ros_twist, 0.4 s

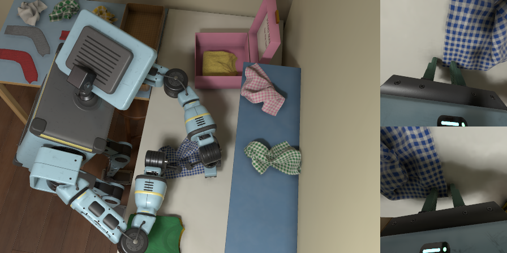R 365 -114 795, 0 2 -100, 22 -97 -2, 32. L 567 -58 797, 1 4 -100, -21 98 3, 32. Base. Camera 578 -639 2399, -7 43 -90, 99 13 -1

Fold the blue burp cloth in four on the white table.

right_twist: {linear: {x: 0.003, y: 0.005, z: -0.009}, angular: {x: 0.01, y: 0.01, z: 0.00}}
right_gripper: {position: 0.030}
left_twist: {linear: {x: -0.002, y: 0.004, z: -0.011}, angular: {x: 0.00, y: 0.01, z: 0.00}}
left_gripper: {position: 0.032}
cmd_vel: {linear: {x: 0.000, y: 0.000}, angular: {z: 0.000}}
